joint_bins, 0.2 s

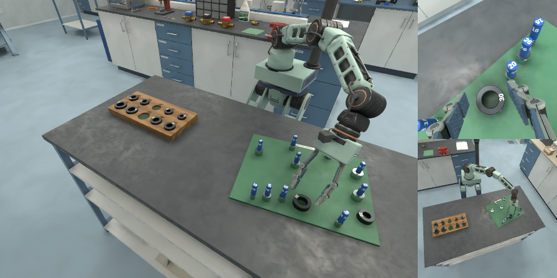R joints -46 66 -10 40 -19 54 60, 682 447 71, 53 -8 -85, -14 -99 0, 65. Torso joints 335. Base. Camera 1169 498 617, -57 -50 -65, -66 75 -1

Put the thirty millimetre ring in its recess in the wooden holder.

128 130 128 129 128 125 129 120 128 128 128 128
